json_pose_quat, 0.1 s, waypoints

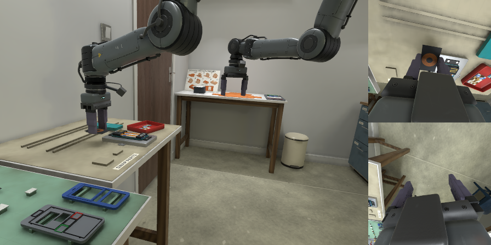R 462 -120 165, 0 0 -100, 0 -100 0, 94. L 291 470 56, 0 1 -100, 86 -51 0, 43. Base. Camera -489 376 268, 94 -26 -24, -25 -97 4
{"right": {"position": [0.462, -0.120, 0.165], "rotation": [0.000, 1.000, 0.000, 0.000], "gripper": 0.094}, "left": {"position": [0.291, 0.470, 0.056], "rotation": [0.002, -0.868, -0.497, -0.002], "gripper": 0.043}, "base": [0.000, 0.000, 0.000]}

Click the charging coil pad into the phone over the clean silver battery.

{"right": {"position": [0.461, -0.119, 0.165]}, "left": {"position": [0.299, 0.418, 0.056], "rotation": [0.000, -0.870, -0.493, 0.000], "gripper": 0.033}}
